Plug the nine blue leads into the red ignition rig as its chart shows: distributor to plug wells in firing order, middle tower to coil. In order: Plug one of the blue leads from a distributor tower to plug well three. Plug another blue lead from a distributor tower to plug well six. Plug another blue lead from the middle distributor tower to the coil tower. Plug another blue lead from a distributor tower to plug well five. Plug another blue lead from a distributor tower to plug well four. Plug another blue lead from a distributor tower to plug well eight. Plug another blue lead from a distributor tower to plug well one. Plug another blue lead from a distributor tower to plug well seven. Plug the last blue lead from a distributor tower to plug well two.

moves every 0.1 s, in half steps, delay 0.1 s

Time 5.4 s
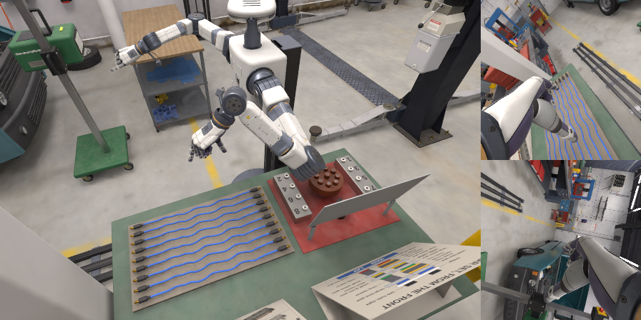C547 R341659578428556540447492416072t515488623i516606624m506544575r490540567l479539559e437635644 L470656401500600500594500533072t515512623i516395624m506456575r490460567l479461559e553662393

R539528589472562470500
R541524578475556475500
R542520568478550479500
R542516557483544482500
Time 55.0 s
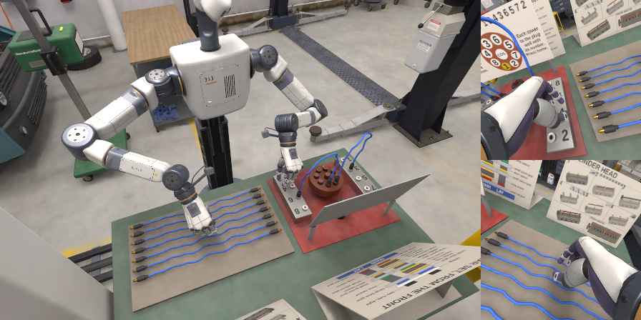C547 R472702358527596508533499406008t515530624i515563625m506543574r490540566l479539559e373637400 L536700405474596488456499590008t515470624i515437626m507457574r490460566l479461559e584687497

R432508460491500531500 L461508469511518470500e482480420
R427510457488500534500 L460510465512512468500e477472411
R427510457488500534500 L463510462512506466500e465474410
R427510457488500534500 L463510460511502464500e451480412
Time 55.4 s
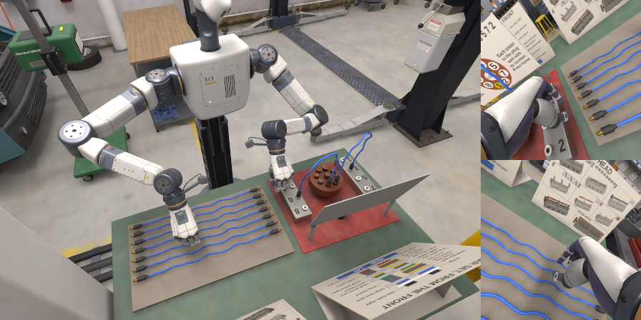C547 R457704349505600502533500406008t515530624i515563625m506543574r490540566l479539559e371635402 L529702399494600499467500594008t515470624i515437626m507457574r490460566l479461559e580684481

R429510458489500536500 L466510457511500464500
R429512458487500536500 L468512455511500464500
R432512460487500536500 L473514451511500464500
R432514460487500536500e507492494 L476514448511500464500
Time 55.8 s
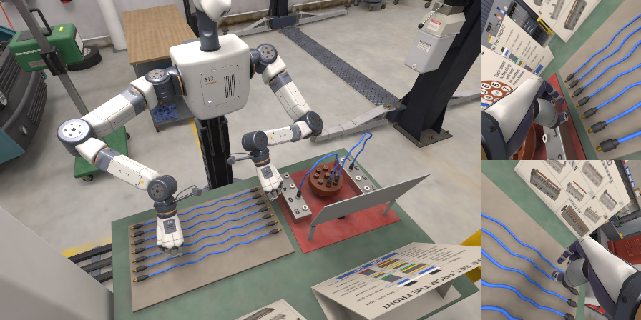C547 R441706340481598493533500406008t515530624i515563625m506543574r490540566l479539559e370634402 L523704390519598507468500595008t515470624i515437626m507457574r490460566l479461559e570679463

R429514456487500536500e507492494 L482516438511500464500
R423516450488500534500 L489520424510500466500
R421518450490500527500 L501522417508500473500
R431516456494500518500 L512520418506500482500e452464459
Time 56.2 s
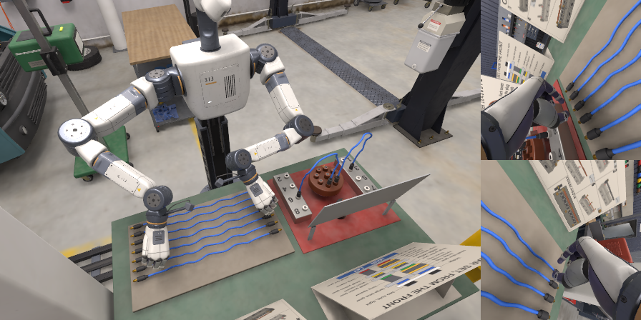C547 R425709331458589485533500406008t515530624i515563625m506543574r490540566l479539559e371633401 L521707377542589515467500594008t515470624i515437626m507456574r490460566l479461559e556673450

R448512468 L519516429e471460468
R470506479499500502500 L521512445e487460474
R482504488 L519510462e498470484
hold
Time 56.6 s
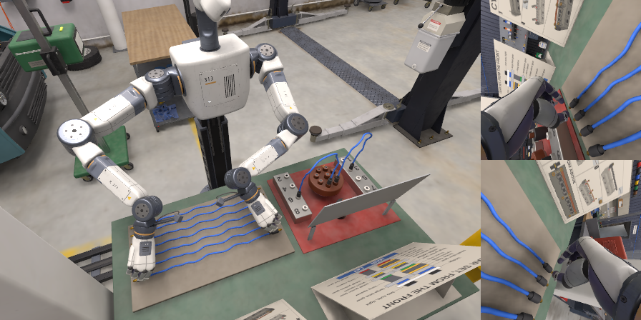C547 R416711324453587484533500406008t515530624i515563625m506543574r490540566l479539559e370634402 L525710364548586517467499594008t515470624i515437626m507456574r490460566l479461559e549666442

R498500499 L503502495
hold
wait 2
R500500500
hold
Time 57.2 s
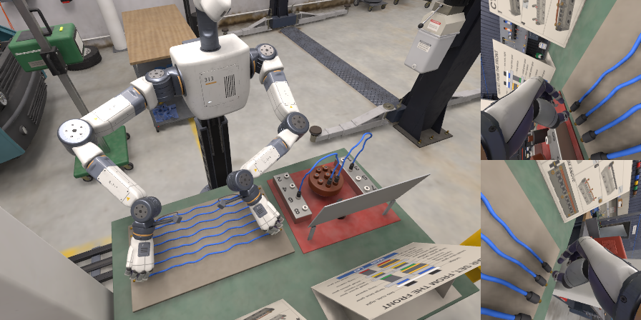C547 R415711324453587484533500406008t515530624i515563625m506543574r490540566l479539559e370634402 L526711363547587516467500594008t515470624i515437626m507456574r490460566l479461559e549664442

R500498502
hold
hold
hold
R502514500t500498500i500502500 L500514498t500502500i500498499e497494497
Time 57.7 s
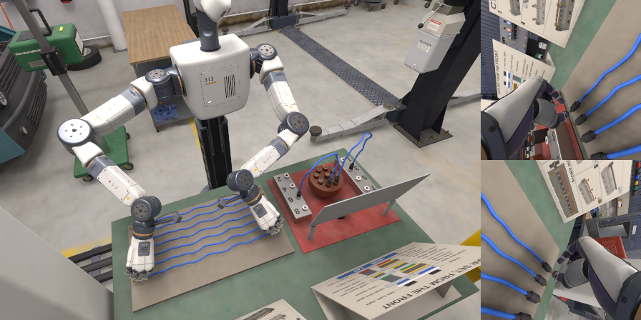C547 R415711324453587484533500406008t515530624i515563625m506543574r490540566l479539559e370634402 L526711363547587516467500594008t515470624i515437626m507456574r490460566l479461559e549664442

R502528501 L499528496500500498500e497492497
R502538501 L499536496i500498500e493498496
R500538500 L500536498
R500532500 L500530500
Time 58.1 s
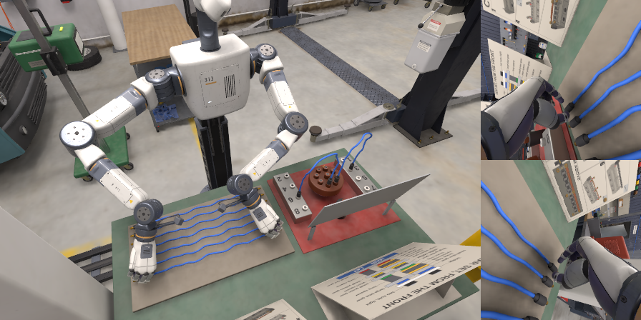C547 R415716324453587484533500406011t515528624i516565625m506543574r490540566l479539559e371636401 L526716362548586516467500594011t515471624i515435625m507456574r490460566l479461559e548663441

R500524500 L500522500
hold
L498504500
hold
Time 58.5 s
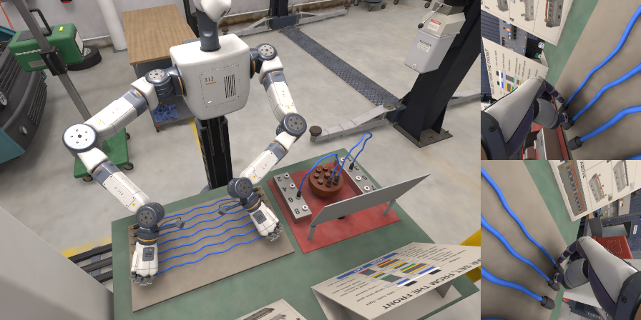C547 R415720324453587484533500406011t515528624i515565625m506543574r490540566l479539559e373638401 L526720362548586516467500594011t515471624i515434626m507456574r490460566l479461559e547665441

R500502500 L500502500
Ri499501500
Rt500506500i500496500 Lt500496501i500506500
Lt500496500
Ri501495500 Lt501495500i501507500
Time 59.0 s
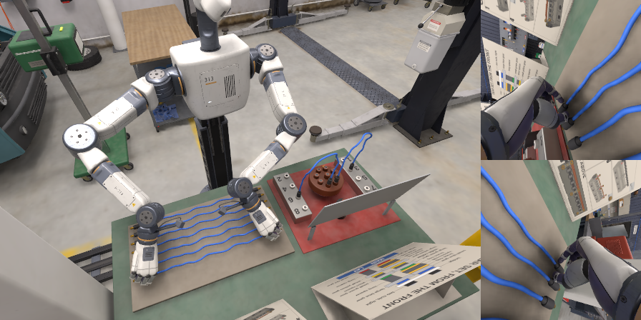C547 R415720324453587483533500406009t514530625i515564626m506543574r490540566l479539559e373638401 L526720362548586516467501594010t514471625i515436626m507456574r490460566l479461559e547665441

Rt501505500i501494500 Lt501494500i501508500
R500502500500502500500t501505500i501493500 Li501508499
Rt500501499i500496499 Lt500499500
Rt501509497i502488496m500500499r500500499l500500499 Lt501491496i502514495m500500499r500500499l500499499
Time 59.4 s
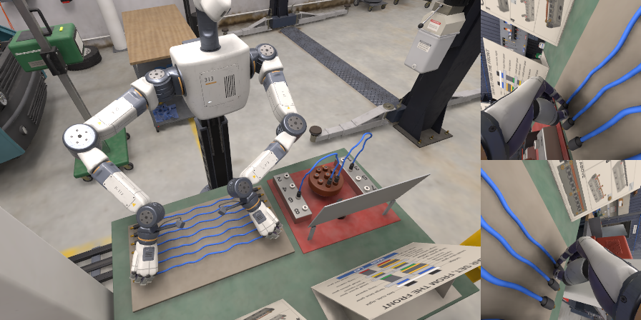C547 R416720324453587483533500405003t515534625i515562627m506543574r490540566l479539559e373638400 L526720362548586516467501595004t515467625i515439627m507456574r490460566l479461559e547665441

Rt502519493i504479492m500500497r500500497l500500497 Lt502481492i504522491m500500497r500500497l501500498
Rt503526489i505474488 Lt503474489i505528487l501500497
Rm500500497r500500497 Lm500500497r500500497l501500497
Ri504473488m500500497r500500497l501501498 Lm500500497r500500497
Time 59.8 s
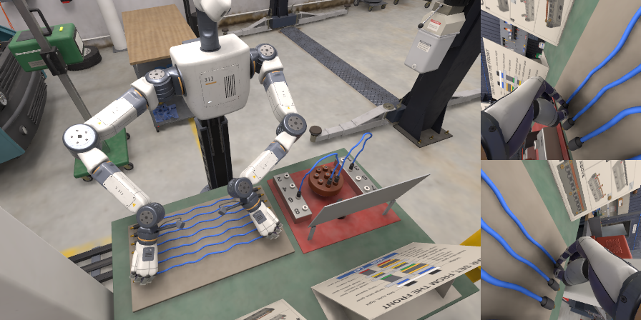C547 R415720324453587484532500405001t515536624i516560626m506544572r490540563l479539557e373638400 L526720362548586516467501594002t515465624i516441626m507456572r490460563l479461557e547665441

Rt503524490m500500497l501501498 Lm500500497r500500497l501500498
Rm500500497r500500497l501501498 Lm500500497r500500497l500500498
Rm500500497r500501497l500500498
Lm500500497r500499497l500500498
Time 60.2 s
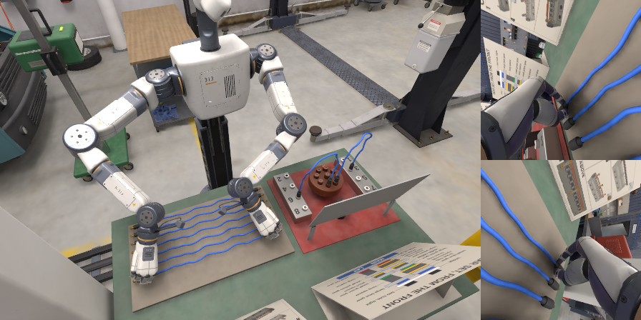C547 R415720324453587483532500405001t515536624i517560626m507544568r490540560l479540554e373638400 L526720362548586516467501594002t515465624i517441626m507456568r490460560l479461554e547665441

R500500502m500500497r500501497l500500498 L498502500
R500486502 L498486500t503476490m500500497l500499498
R504464499m500500497r500501498l500501498 L502466500
R519440495t503517494i502480492m500501498 L520440497t503479492i503524490m500499498r499499499
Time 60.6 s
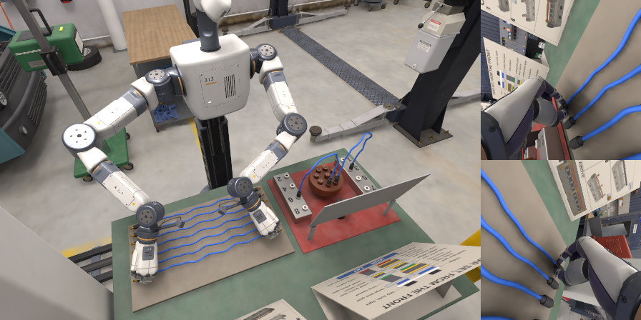C547 R415718324453587484532500405001t515536624i517560626m507544565r490541557l479540552e372637401 L526718362548586516467500594002t515465624i517441626m507456565r490459557l479460552e547665441

R540424494t502510497i500487496m500501498r500501499l500501499 L540426496500500502500t502486496i501517494m500499498l500499499
R557416496501500496500r500501499e517470485 L559416497500500506500t502489497i501514495r500499499
R568414501503500489500t502511497r499502499 L570416501497500511500r500499499l500499499
R574414506508500482500 L576416505494498518500t502487496i502513495r500498499e584462528
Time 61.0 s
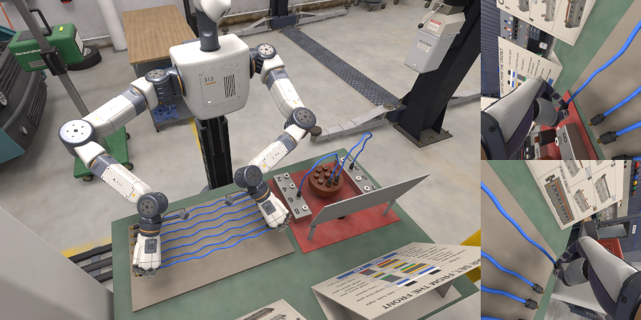C547 R424703323455588484532499405003t515535624i515560626m507545563r490542556l478541551e373633400 L534703361545588516467500595004t515467624i516441626m507455563r490458556l478459551e555659442

R575418512510500475500 L577418511492500525500l500499500
R574424516511500470500 L577424518490500532500
R573434520512500466500 L573434520488500534500
R576440522511500464500 L569440521489500536500
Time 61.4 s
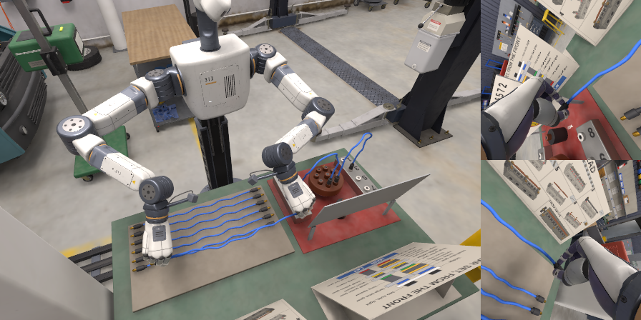C547 R440687326471595490532500405003t516534625i516560626m507545563r489543556l478542551e375628398 L549687364528595510467500594004t516467624i516441626m507455563r490457556l478458551e572653449

R576446524513500464500e507484496 L565446520489500536500t501486495i502514495
R577450528513500464500 L566450522489500536500t501487496i502513496
R578452532513500464500 L564454525487500536500
R582458537513500464500t501513496i502488496 L563456527487500536500
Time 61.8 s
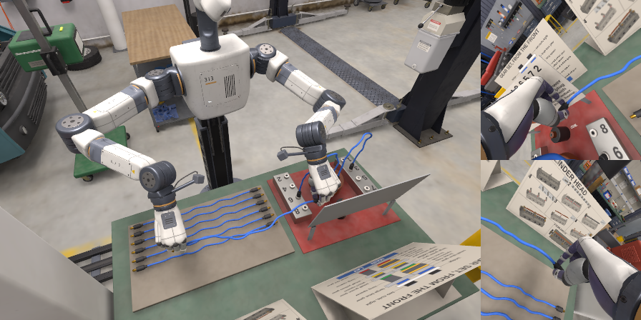C547 R456676332496600499532500405003t516534625i516560626m507545563r489543556l478542551e377625397 L562676368504600501467500595004t516467624i516441626m507455563r490457556l478458551e586653461

R586462538511500462500 L559460528489500538500
R587466540511500464500e515498492 L557464529489500536500e538502558
R587470540513500464500e516498490 L556468527489500536500e536502561
R588472546513500464500e518502489 L554472527489500536500e528506555
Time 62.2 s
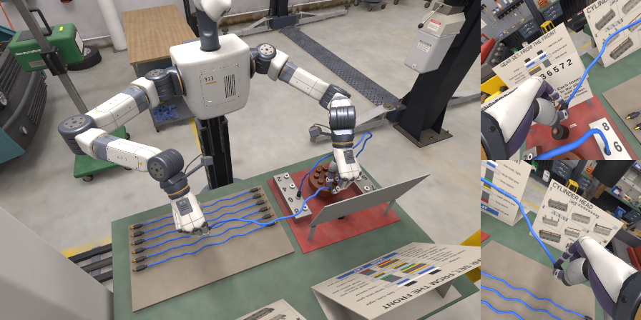C547 R475669340522597507532500405003t516534625i516560626m507545563r489543556l478542551e380625395 L573668373479597492467500594004t516467624i516441626m507455563r490457556l478458551e594654473

R588476552511502464500 L553476523489500536500
R587480558511504464500 L552478518488500534500
R585486565512506466500 L551482512488500534500
R580490570512506466500 L547486505488500534500
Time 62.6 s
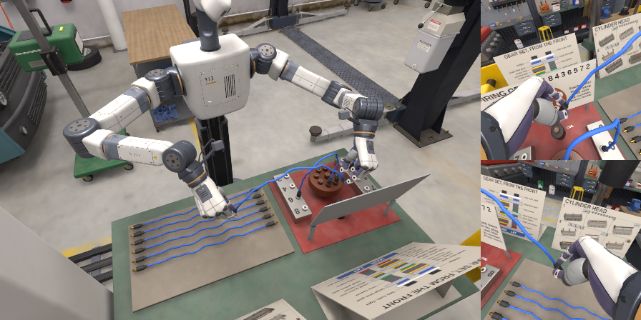C547 R494664351545588514530500405003t516534625i516560626m507545563r489543556l478542551e384627393 L582663378456588484467500595004t516467624i516441626m507455563r490457556l478458551e599655483

R579492575510506466500e526518487 L544490501490500532500
R579496575508508467500e530522486 L539494498490500532500e500510506
R580498577509508469500 L532496498489500530500e497512503
R580502577509508471500 L531500498491500529500
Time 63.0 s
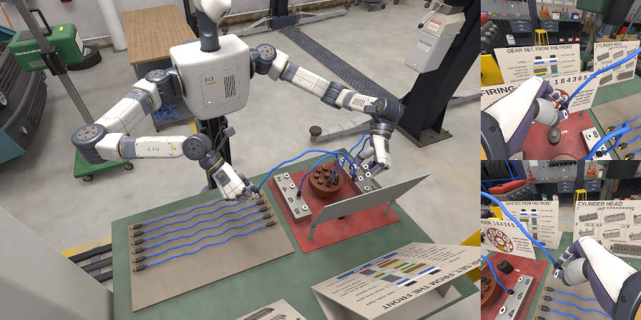C547 R511662367565574517525500403003t516534625i516560626m507545563r489543556l478542551e389631391 L590660378437574478468500595004t516467624i516441626m507455563r490457556l478458551e599658486

R581506574508508473500 L526506497492502527500
R581508574506508476500 L525506500491502523500
R583510574505508478500e581556487 L523510502493500520500
R583512574504510483500e597552492 L524514504496500516500
